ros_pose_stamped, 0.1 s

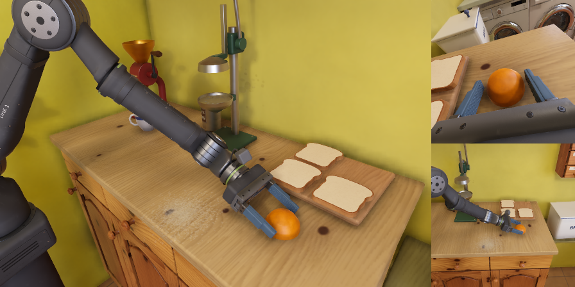R 268 -673 22, -23 -88 -42, -97 25 0, 80. Camera -161 -772 433, 77 44 -47, 47 -88 -5
pose: {position: {x: 0.2682, y: -0.6729, z: 0.0218}, orientation: {x: 0.515, y: -0.668, z: 0.328, w: 0.425}}
gripper: {position: 0.0798}

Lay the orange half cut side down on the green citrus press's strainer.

pose: {position: {x: 0.2683, y: -0.6728, z: 0.0218}, orientation: {x: 0.515, y: -0.669, z: 0.328, w: 0.424}}
gripper: {position: 0.0768}
